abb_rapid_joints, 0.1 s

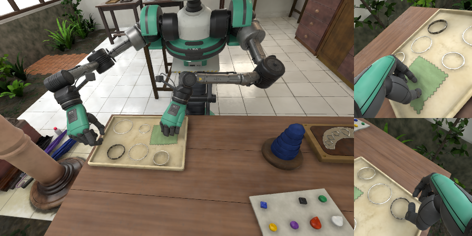R joints 70 54 -40 79 84 -70 4, 638 -293 93, -10 32 -94, 96 27 -1, 5, tips 18 32 107, 18 62 108, 6 44 74, -10 40 66, -22 39 60. L joints 79 20 -73 99 42 -72 60, 537 -91 21, -5 -16 -99, -94 33 0, 8, tips 15 -28 125, 16 -58 126, 6 -44 74, -10 -40 66, -21 -39 60. Torso joints 161. Base. Camera 951 39 515, -70 -14 -70, -11 99 -9
T_ROB_R: MoveAbsJ [70.3,53.7,-39.7,79.5,84.2,-70.4,4.2], vmax, fine, tool0;
T_ROB_R: g_MoveTo 5.5;
T_ROB_R: Set_thumb [17.7,32.2,106.6];
T_ROB_R: Set_index [17.9,61.8,107.9];
T_ROB_R: Set_middle [6.0,43.6,74.4];
T_ROB_R: Set_ring [-9.7,40.2,65.9];
T_ROB_R: Set_little [-21.5,38.9,59.7];
T_ROB_L: MoveAbsJ [78.7,19.7,-73.1,99.4,42.1,-72.4,59.6], vmax, fine, tool0;
T_ROB_L: g_MoveTo 7.9;
T_ROB_L: Set_thumb [15.1,-27.7,125.0];
T_ROB_L: Set_index [15.7,-57.6,126.1];
T_ROB_L: Set_middle [6.3,-43.6,74.5];
T_ROB_L: Set_ring [-9.7,-39.8,66.0];
T_ROB_L: Set_little [-21.0,-38.9,59.9];
Set_torso [161.3];
Set_base [0.0,0.0,0.0];

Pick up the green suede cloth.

T_ROB_R: MoveAbsJ [70.4,53.6,-39.7,79.3,84.2,-70.5,4.1], vmax, fine, tool0;
T_ROB_R: g_MoveTo 5.8;
T_ROB_R: Set_thumb [17.7,31.6,106.4];
T_ROB_R: Set_index [17.9,62.0,107.7];
T_ROB_R: Set_middle [5.9,44.0,74.0];
T_ROB_R: Set_ring [-9.3,40.2,65.9];
T_ROB_R: Set_little [-20.7,38.9,59.5];
T_ROB_L: MoveAbsJ [78.5,19.8,-73.3,99.2,41.6,-72.0,59.7], vmax, fine, tool0;
T_ROB_L: g_MoveTo 0.0;
T_ROB_L: Set_thumb [14.9,-34.3,124.3];
T_ROB_L: Set_index [16.7,-50.6,125.1];
T_ROB_L: Set_middle [6.2,-43.7,74.6];
T_ROB_L: Set_ring [-9.8,-39.6,65.9];
T_ROB_L: Set_little [-20.7,-38.9,60.0];
Set_base [0.1,0.0,0.0];
